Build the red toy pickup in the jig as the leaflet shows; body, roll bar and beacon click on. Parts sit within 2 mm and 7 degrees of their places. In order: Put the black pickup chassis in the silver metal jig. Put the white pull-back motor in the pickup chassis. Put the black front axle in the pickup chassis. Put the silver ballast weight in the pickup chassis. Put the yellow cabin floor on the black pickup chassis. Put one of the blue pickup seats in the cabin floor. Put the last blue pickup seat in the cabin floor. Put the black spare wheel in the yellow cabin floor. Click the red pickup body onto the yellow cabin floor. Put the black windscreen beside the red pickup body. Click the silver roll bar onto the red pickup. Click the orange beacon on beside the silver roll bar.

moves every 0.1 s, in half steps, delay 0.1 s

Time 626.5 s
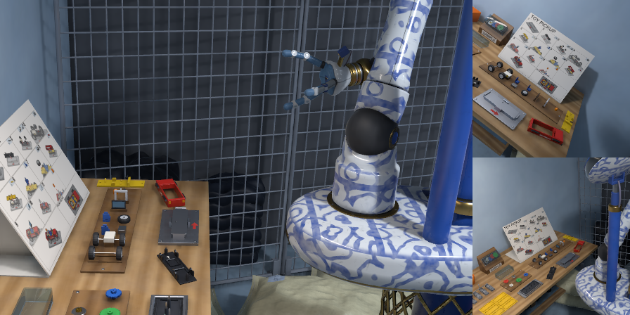C522 R545605643407512465465501594142t500418647i571541647m429541647e603536610

hold
B503496500
B509485500
B518472500
B525462500
B528456500
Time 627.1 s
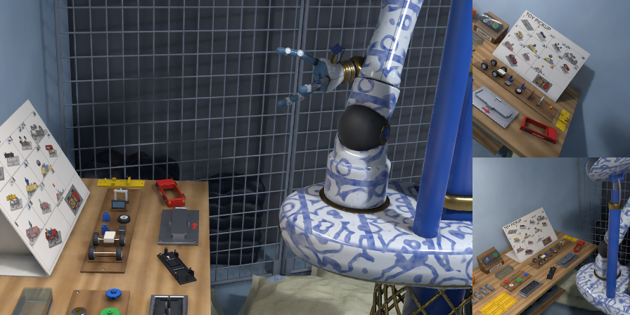C522 R540605652407512465465501594142t500418647i571541647m429541647e599536616

B528456500
B525461500
B518472500
B509486500
hold
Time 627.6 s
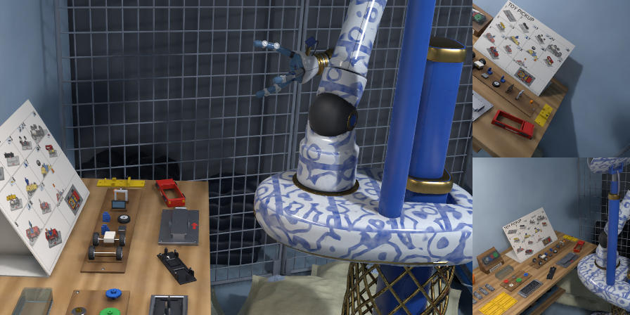C522 R527605671407512465465502594142t500418647i571541647m429541647e586536637

hold
hold
hold
hold
hold
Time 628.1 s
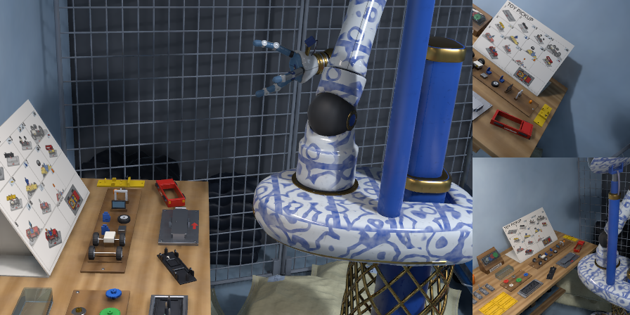C522 R527605671407512465465501594142t500418647i571541647m429541647e586536638

R497502500
R492506497499498496500
R485512492498494491500
R477520488497488484500
R469528482496486480500e471496509
R462536477496484474500e461494507
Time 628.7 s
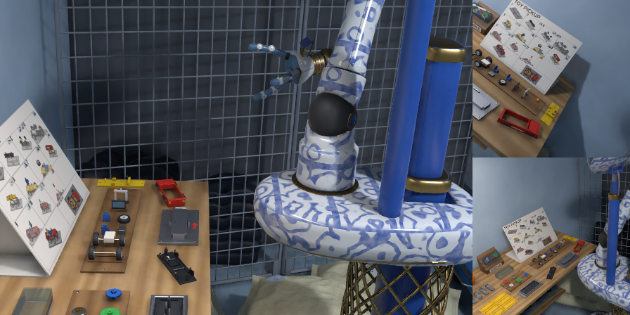C522 R524607669410517461461505592142t500418647i571541647m429541647e584536638

R457542471497480469500e456494507
R454546468500478463500e451494505
R453550467503476461500e446492502
R453554464506476458500e442492497
R453554461511476454500e438492490
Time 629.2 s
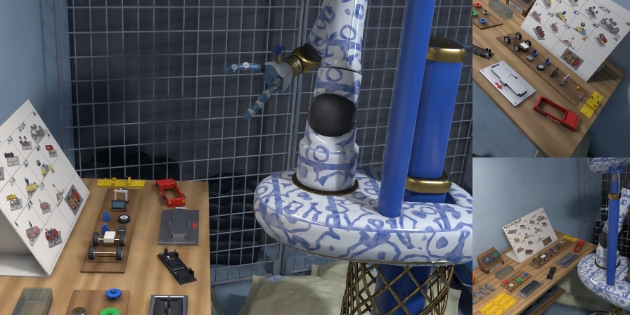C522 R514620661427540445448520583142t500418647i571541647m429541647e572535641

R453554461516476454500e435490482
R452552462523476456500e435490477
R451550468530476458500e438490471
R448544471534478463500e440490464
R444536472538478470500e444490456
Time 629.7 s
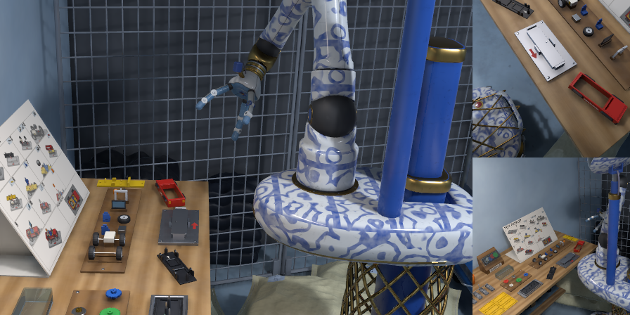C522 R502635651462572442440530575142t500418647i571541647m429541647e556533637

R438528471543478476500e450490451
R433518471544480483500e458490449
R426510466543482492500e464490446
R419502461543482500500e471490445
R418494454539484506500e480492446
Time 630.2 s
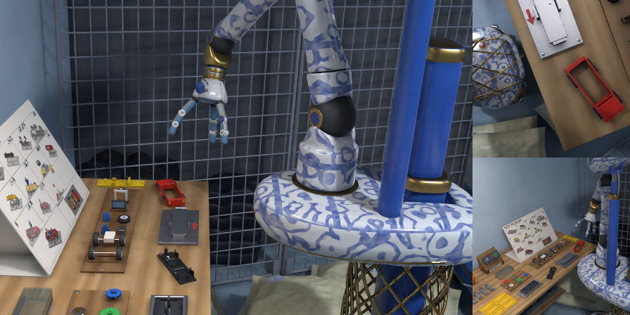C522 R488642646486593465432517571142t500418647i571541647m429541647e543531625

R417488447535484513500e487494448
R419482440530484516500e492494451
R424478433526486518500e496494456
R430476428520486520500e499494459
R437474427515486521500e503494463
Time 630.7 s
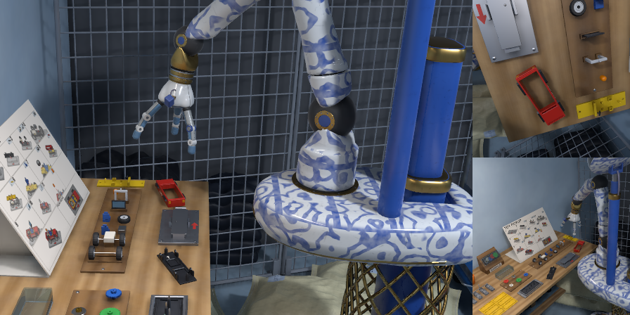C522 R463639631480598495421487560142t500418647i571541647m429541647e539529613

R446474431513486521500e505496469
R454476434508488519500e508498475
R463478439504490517500e509498479
R471480448503492516500
R479484460502492511500
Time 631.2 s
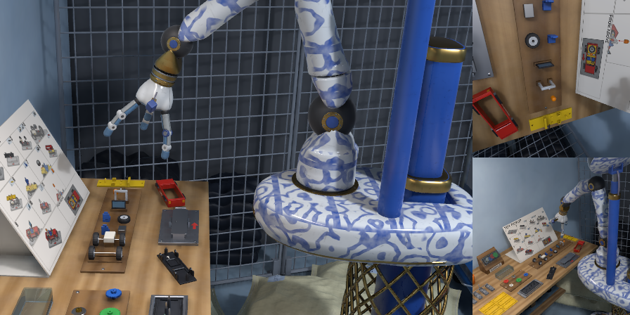C522 R449633613464593502419467549142t500418647i571541647m429541647e540528605

R486490472501494507500
R493494485
hold
hold
hold
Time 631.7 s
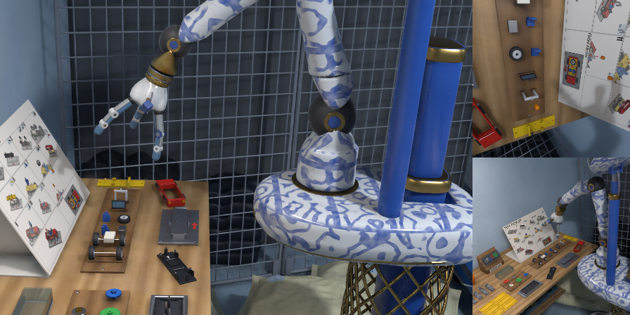C522 R445630606458591501419462545142t500418647i571541647m429541647e540528603

hold
R503502497500502500500t500502500i499499500m501499500
R506506492499502498500t500507500i494496500m506496500
R510508487497504497500t500512500i490494500m510494500
R514512483496506495500t500511500i490495500m510495500
R519516476498508494500t500509500i491495500m509495500
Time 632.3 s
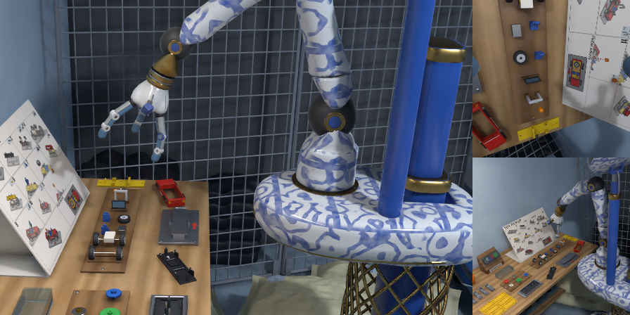C522 R447631604459591501420464548129t500427647i563536647m437536647e540528603

R521520469496508493500t500506500i491495500m509495500
R524524464495510491500t500505500i491495500m509495500
R528526462494512490500t500505500i491495500m509495500
R530526458494514490500t500506500i491495500m509495500
R530526458494514490500t500507500i491494500m509494500
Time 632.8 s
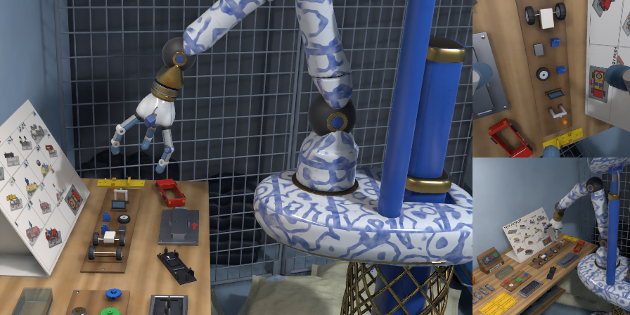C522 R453637596465594501422471555105t500437647i551530647m449530647e540528600

R529528460494512490500t500508500i490494500m510494500
R529528460492512488500t500508500i490494500m510494500
R530528458494512490500t500508500i490494500m510494500
R530528458495512488500t500508500i491495500m509495500
R530526458495514488500t500508500i495497500m505497500
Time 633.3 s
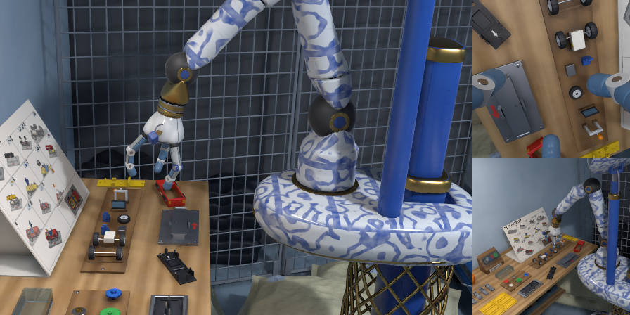C522 R461645584475597499428482567074t500449647i536521647m464521647e537529597

R527526458495514488500t500511500i496498500m504498500
R530528458495514488500t500505499i498499499m502499499
R530528458495514488500t500509498i486492496m514492496
R530526458497512490500t500502500i499500500m501500500
R527528458497512490500t500505500i495497499m505497499
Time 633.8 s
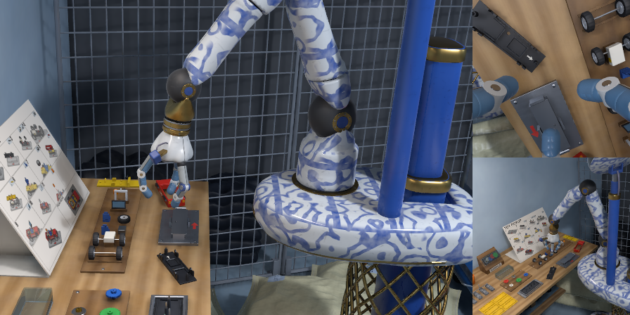C522 R470653573485599498436492576051t500461646i527515645m473515645e533531593

R527528458497514490500t500502501i506504502m494504502
R530526458497514490500
R530526458497514490500
R529526460497512490500i502501500m498501500
R526524462497512490500
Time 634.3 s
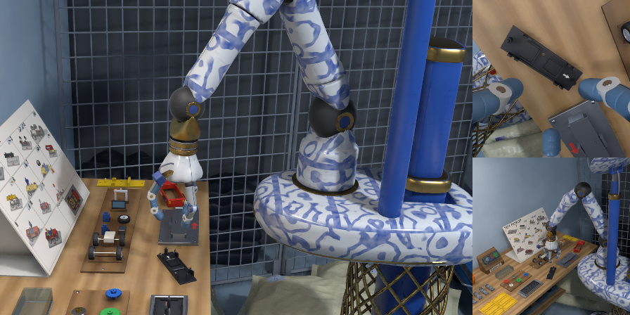C522 R478660562494600497445499584055t500464647i531518647m469518647e529534587

R524522469497510490500
R519518473498508491500
R516514478499508493500
R510508484
R506506489499502498500
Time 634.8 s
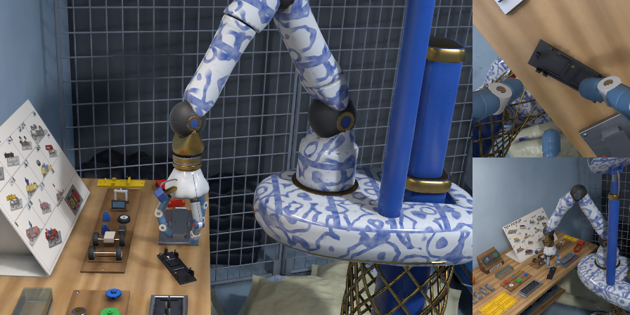C522 R483665554501600496453504588056t500464647i531518647m469518647e525537582

R503504495499502498500
hold
hold
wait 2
R501498502
R500498503
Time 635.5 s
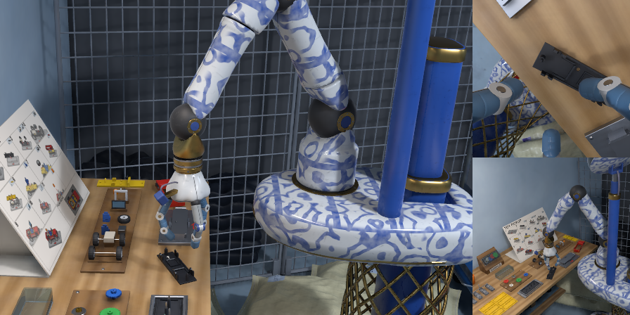C522 R484666553502600495454505589056t500464647i531518647m469518647e524537582

hold
hold
hold
R499514498
R496530495500498500500
R495542494
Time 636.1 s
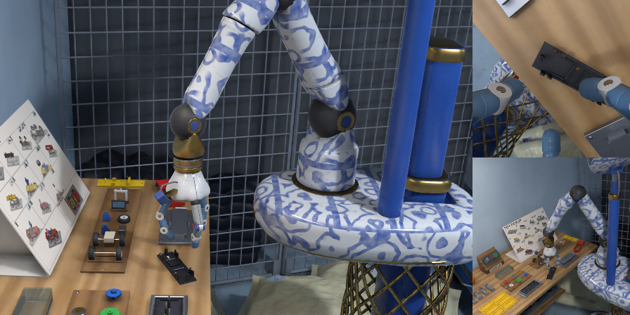C522 R484667554502600495454505589056t500464647i531518647m469518647e524538581

R496548493
R495550491501498502500
R493550492
R495544494
R496536495
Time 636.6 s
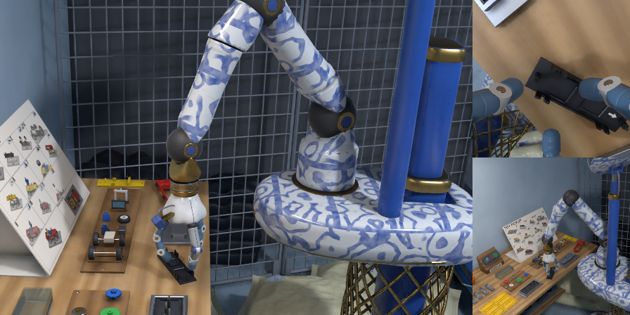C522 R482679551502600496452504588056t500464647i531518647m469518647e515545576

R497526497
R500518500
R500512500
R500508500
R500506500
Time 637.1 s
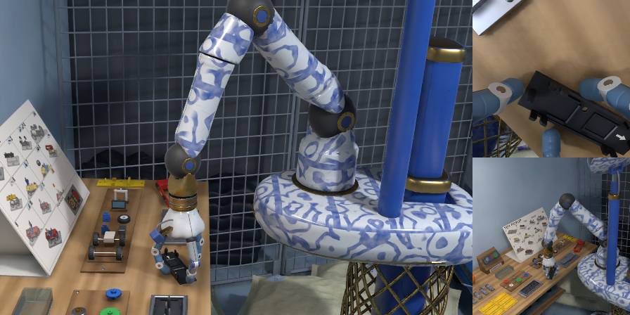C522 R482686551502600496452505588056t500464647i531518647m469518647e511550573

R500504500
R500504500
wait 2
R501502502
R501500502t500503500i498499500m502499500
Rt500509500i493496500m507496500
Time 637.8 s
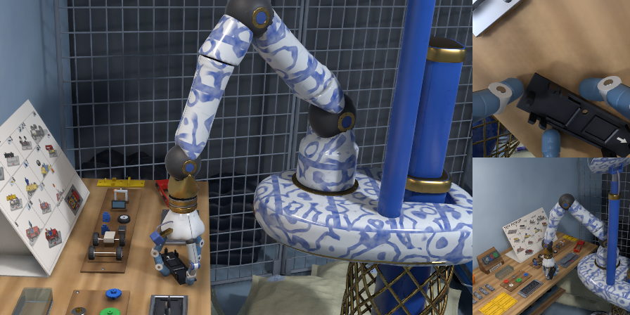C522 R482687551502600496452504588056t500464647i531518646m469518646e511550573

Rt500512500i490494500m510494500
Rt500512500i490494500m510494500
Rt500508500i495497500m504498500
Rt500504497i494497497m506497497
Rt500509495i488493494m512493494
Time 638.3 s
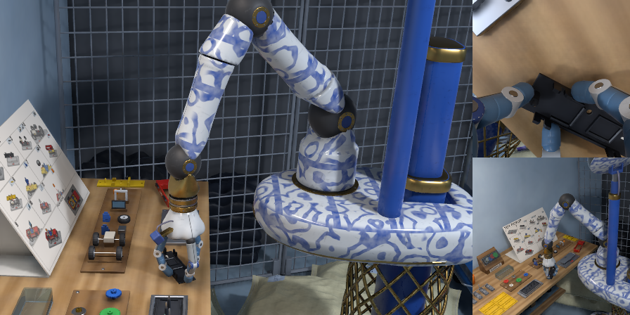C522 R482687551502600496452504588040t500474648i525514648m475515647e511550573

Rt500512494i483491492m517490492
R500498500m516491493
R500486500i485492493
R501470502t500512495
R500446513500502500500i486492494
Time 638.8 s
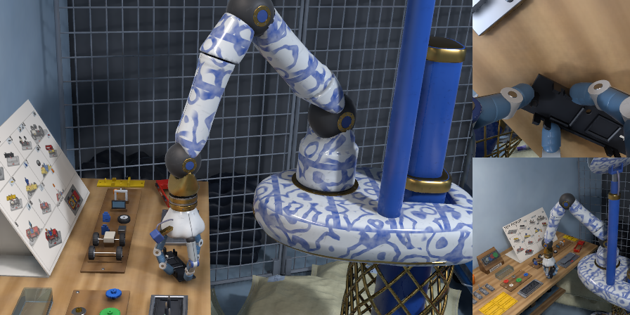C522 R482685551502600496452504588038t500474646i523513646m476514646e511549573

R496432530500508500500
R492442567502520499500
R485464602503530500500
R484482622504536499500
R483490628504538499500
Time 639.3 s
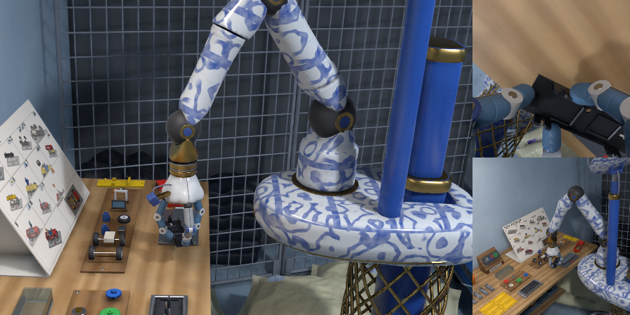C522 R479672568500600497467503594038t500475646i523514646m476514646e519540583

R484498622503536500500
R485508611504532502500
R488518581504524502500
R494524548503514500500
R497518521
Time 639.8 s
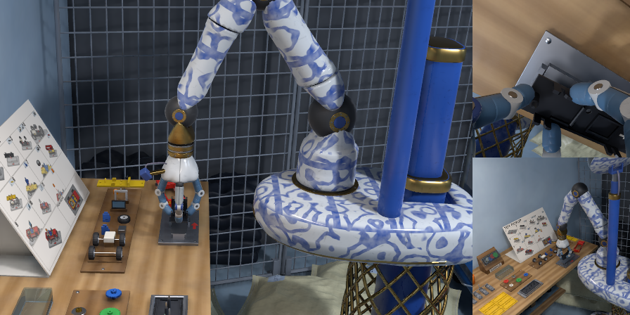C522 R476674595499600499494501600038t500475646i523514646m476514646e517539595

hold
hold
hold
Rm515490493
hold
R500506497503502500500
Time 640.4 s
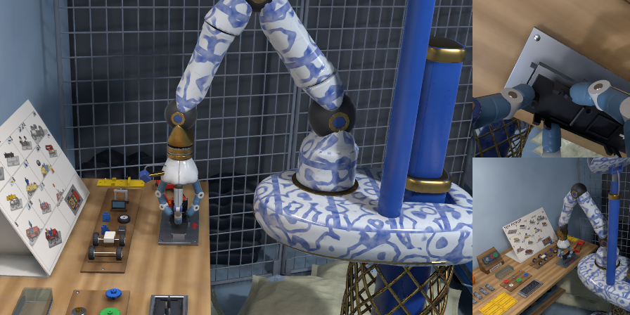C522 R476675596500600499495501600038t500475646i523514646m476514646e515540595

R500516497
R499520498503500497500
R500518500503500497500
R502512499
R502508499
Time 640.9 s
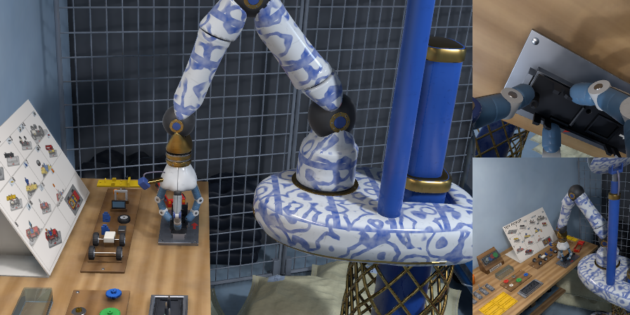C522 R476679596501600502496498600038t500475646i523514646m476514646e512543593

R500506500
R498506501
R500504500
R500504500i485493494m515489493
R500506500
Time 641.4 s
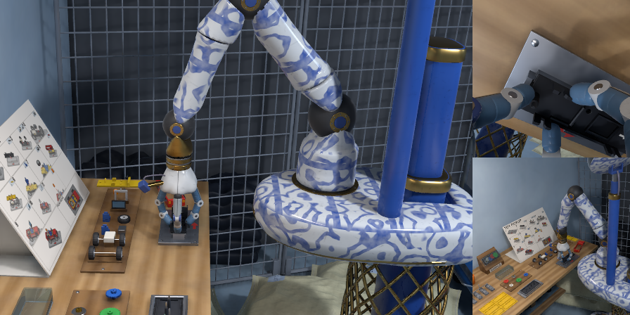C522 R476681596501600502496498600038t500475646i523514646m476514646e511544593

hold
hold
R500500500
hold
hold
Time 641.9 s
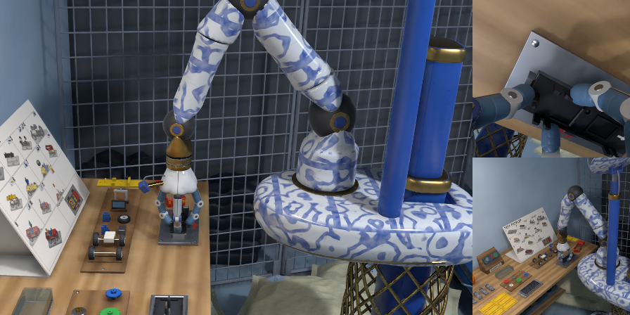C522 R476681596500600501496499600038t500475646i523514646m475514646e510544593

R500500500
Rt500509497i488492495m513492494
Rt500504499i495497498m506497498
Rt500499500i501500500m499500500
Rt500499500i501501500m499500500
Rt500498500i501501500m499500500
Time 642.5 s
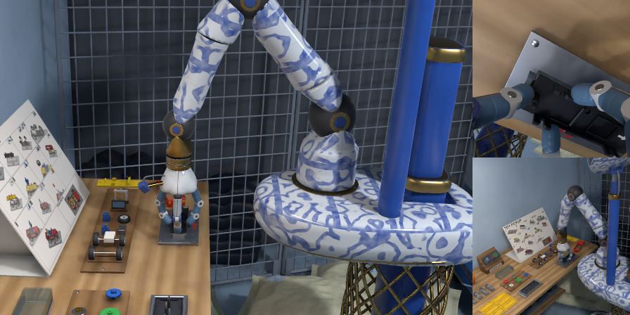C522 R476681596501600502496498600039t500474646i524515646m475514646e510544593

Rt500498500i502501500m498501500
Rt500496500i502501500m498501500
Ri502501500m498501500
Rt500496500m499500500
Ri501500500
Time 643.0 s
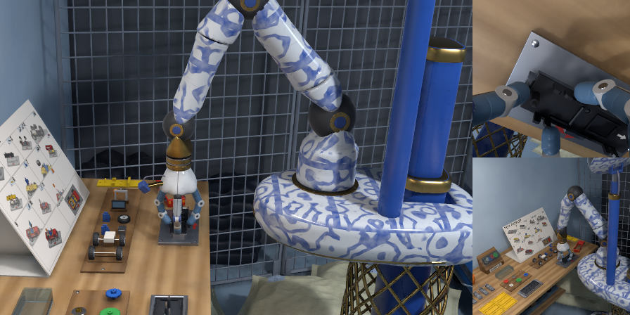C522 R476681596501600502496498600046t500470646i526517646m472516646e510544593

Ri501500500
R501488502t500499501i502500500m500501500
R501472502t500499501
R496450498496490501500
R486434493492478499500t500498500i502501500m498501500
R474442488484460500500t500492500i506503500m493504500
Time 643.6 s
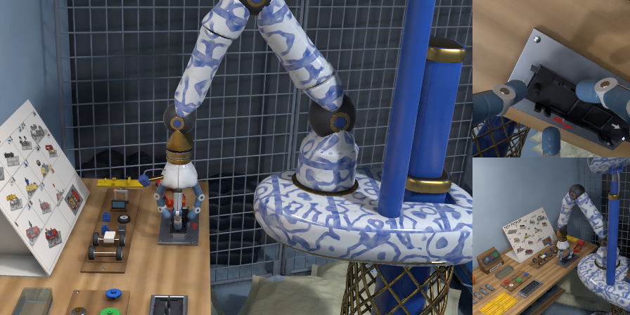C522 R475675596500600501494499600050t500467647i528517646m472516646e515541594

R464464483479444503500t500487500i511506500m489506500
R457482481474434507500t500483500i515508500m486508500
R456490480472432508500t500482500i516509500m484509500
R456492480471432512500i512507500
R458494478472434516500
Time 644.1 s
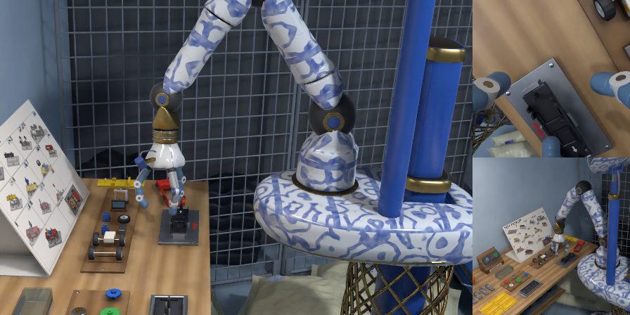C522 R466666591501599483447515583083t500450647i543524647m458524647e516539606

R459494480472434519500t500498500
R458494478471436522500e475536572
R456494480471438525500
R457494481471438528500
R459494480471440530500
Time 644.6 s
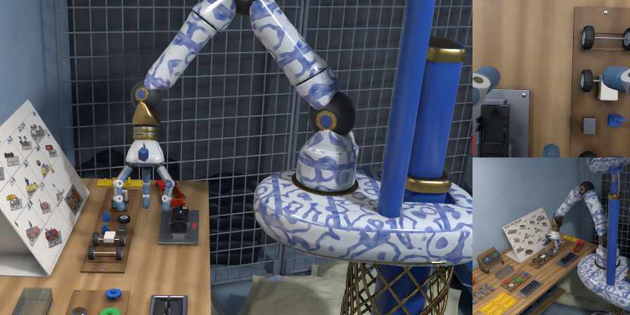C522 R455664585502592460407517534098t500443647i549528646m451528647e510547623

R458494478471442533500
R458494478470444536500
R459496480470444539500
R460504481471448540500
R462514483474454541500
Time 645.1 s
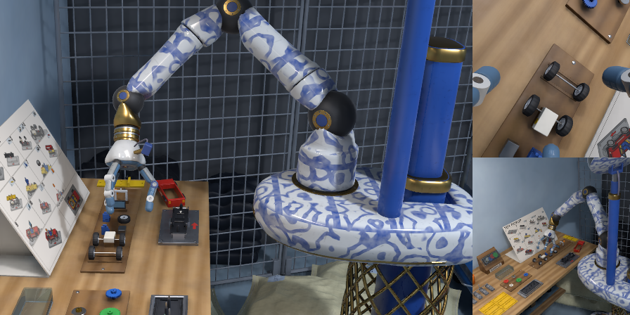C522 R444663578503579439403488480098t500443647i549528646m451528647e503562638

R473526487481470530500
R486534493489486515500
R496528498497496505500
hold
hold
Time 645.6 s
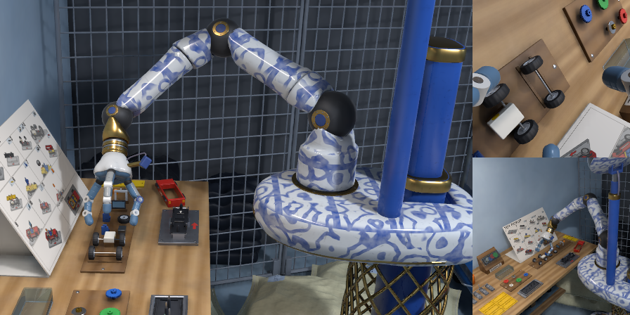C522 R438669575503571429415464460098t500443647i549528646m451528647e498577645

hold
hold
R497516500
R493534501498500501500
R491542502
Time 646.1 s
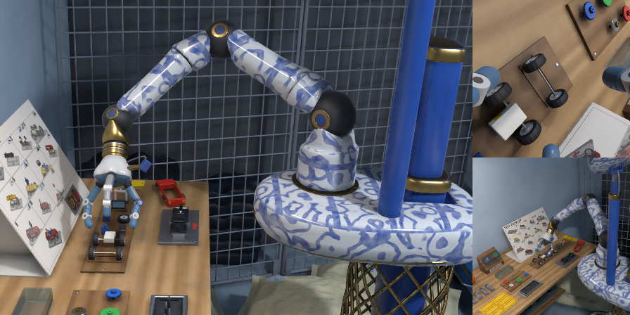C522 R438671575503571430415464461098t500443647i549528646m451528647e498578645

R491540502498502501500
R496530501
R498520501
R500510500
R500506500t500504500i497498500m503499500
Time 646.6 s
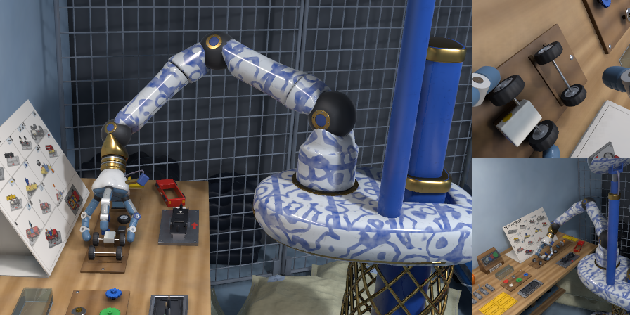C522 R436679576502570429415463462098t500443647i549528646m451528647e495585646

Rt500509500i492496500m508496500
Rt500512500i489494500m511494500
R500500500i489494500m510494500
Ri490494500
Rt500502500i498498500m504496500
